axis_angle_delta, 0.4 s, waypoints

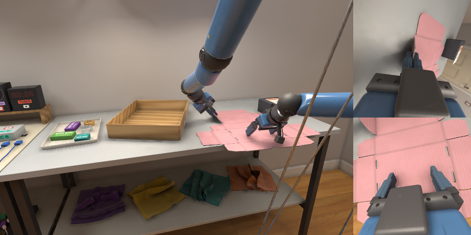R 418 -2 761, 69 -1 -72, -1 -100 0, 94. L 656 123 771, 25 -63 -73, -2 -76 65, 7. Base. Camera -321 458 1121, 93 -13 -34, -15 -99 -3

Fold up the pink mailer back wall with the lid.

right position: -0.1 0.0 -1.3; rotation: 0.15 0.98 0.13 1.7
left position: 0.0 0.3 0.6; rotation: -0.48 -0.85 -0.20 2.5; gripper: 0.4
base: 0.0 0.0 0.0
